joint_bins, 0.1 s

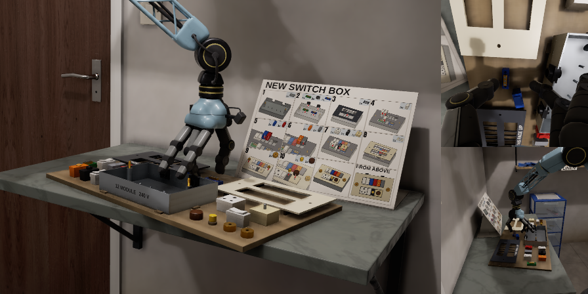R joints 4 58 -36 84 40 51 140, 753 -344 58, 0 0 -100, -97 22 0, 62, tips 0 -43 176, 30 125 157, 0 42 178, -30 125 157. Torso joints 528. Camera -355 -970 374, 86 46 -20, 48 -88 4

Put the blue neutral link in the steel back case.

128 129 129 128 129 127 128 104 128 128 128 128 128 128 128 128 128 128 128 128 128
